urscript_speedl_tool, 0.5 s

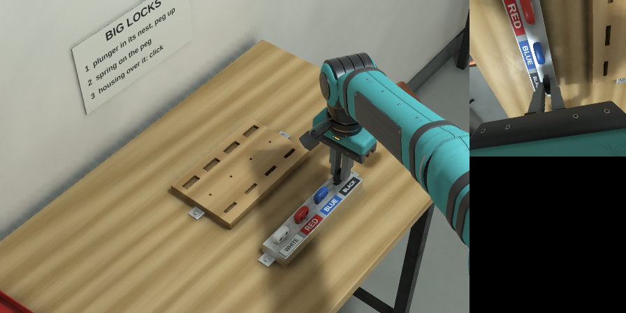R 166 1091 996, 0 100 0, -76 0 65, 12. Camera 1141, -2 72 69, 100 3 0

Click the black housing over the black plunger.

speedl(in_tool([0.000, -0.001, 0.002, 0.00, 0.00, 0.00]), a=5)
rq_move(186)
